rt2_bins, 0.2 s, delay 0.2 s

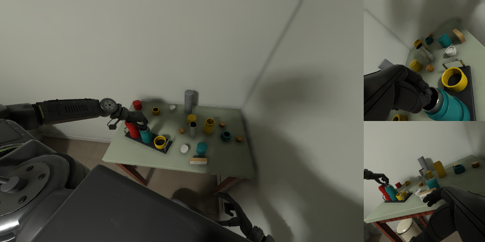R 198 -86 103, -17 92 -35, 98 18 0, 76, tips 13 -5 104, 20 84 105, 5 84 105, -8 34 56, -18 33 50. L 394 379 136, 5 -7 -100, -62 78 -9, 0, tips 14 -40 101, 19 -45 104, 4 -44 103, -8 -34 55, -18 -33 49. Base. Head 23 52. Camera 121 32 678, 57 24 -78, 39 -92 0

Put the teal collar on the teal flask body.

0 128 128 128 128 128 128 13 128 128 128 128 128 128 128 128 128 128 128 128 128 128 128 139 101 131 130 128 135 36 128 144 126 127 116 127 128 118 127 128 128 128 128 128 129 128 128 128 128 128
